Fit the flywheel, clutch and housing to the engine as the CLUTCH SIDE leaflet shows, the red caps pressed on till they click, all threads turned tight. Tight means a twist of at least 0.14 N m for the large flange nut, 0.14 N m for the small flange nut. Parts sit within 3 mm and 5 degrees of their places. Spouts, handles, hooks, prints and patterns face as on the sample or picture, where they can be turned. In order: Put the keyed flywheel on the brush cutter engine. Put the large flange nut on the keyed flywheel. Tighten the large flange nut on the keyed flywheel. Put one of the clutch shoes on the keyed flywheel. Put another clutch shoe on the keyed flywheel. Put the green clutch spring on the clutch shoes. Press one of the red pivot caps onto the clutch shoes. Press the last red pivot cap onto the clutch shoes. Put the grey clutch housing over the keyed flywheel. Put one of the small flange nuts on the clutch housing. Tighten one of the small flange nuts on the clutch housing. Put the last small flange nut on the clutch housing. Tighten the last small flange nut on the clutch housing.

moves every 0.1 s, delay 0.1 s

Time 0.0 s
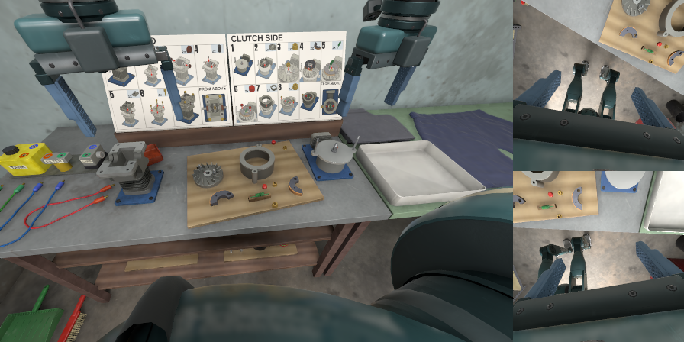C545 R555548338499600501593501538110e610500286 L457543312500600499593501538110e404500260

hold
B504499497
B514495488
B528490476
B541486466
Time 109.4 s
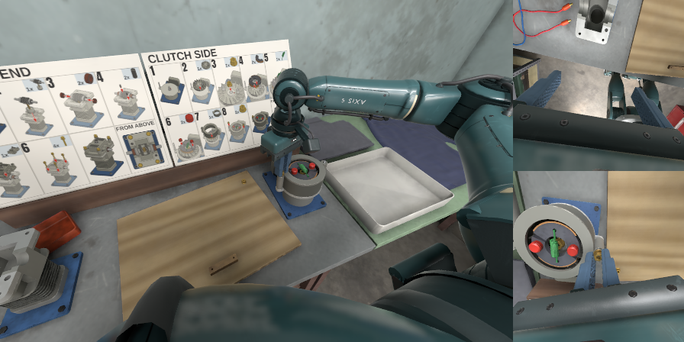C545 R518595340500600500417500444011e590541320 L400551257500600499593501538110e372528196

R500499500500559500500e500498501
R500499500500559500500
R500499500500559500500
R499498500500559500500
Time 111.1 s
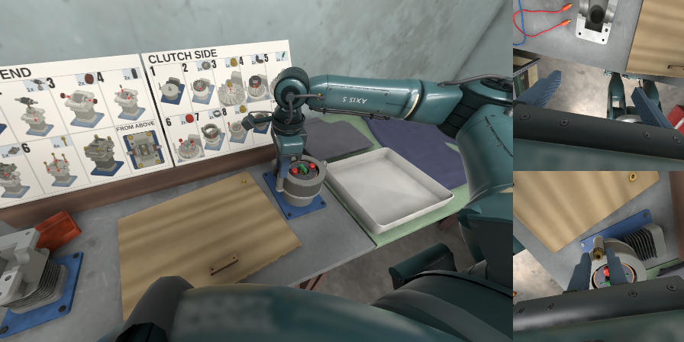C545 R518594341499600499476500597024e591541320 L400551257500600499593501538110e372528196

R500502500500441500500
R500501499500441500500e500498501
R501500499500441500500
R500500500500441500500
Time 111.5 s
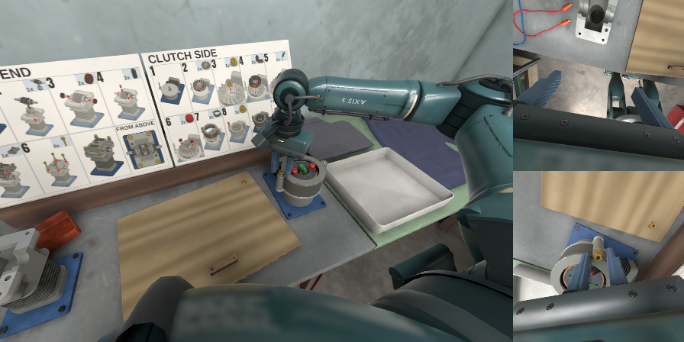C545 R518595340499600499409500543024e591541320 L400551257500600499593501538110e372528196

R500500500500441500500
R500500500500442500500
R500500500500442500500e501498501
R500500500500441500500
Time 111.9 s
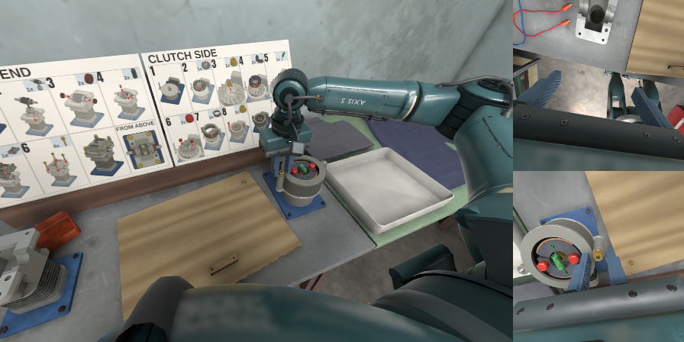C545 R518595340500600499410500456024e590541320 L400551257500600499593501538110e372528196

R500500500500441501500
R500500500500441501500
R500500500500441500500
R500500500500441500500e500497501
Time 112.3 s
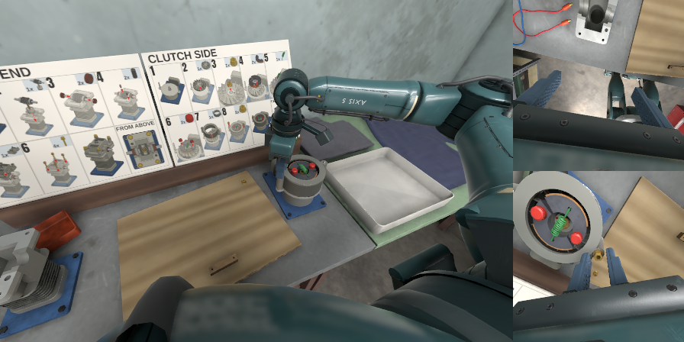C545 R518595340499600500479500402024e591541320 L400551257500600499593501538110e372528196

R500500500500442500500
R500500500500442500500
R500500500500441500500
R500500500500441500500
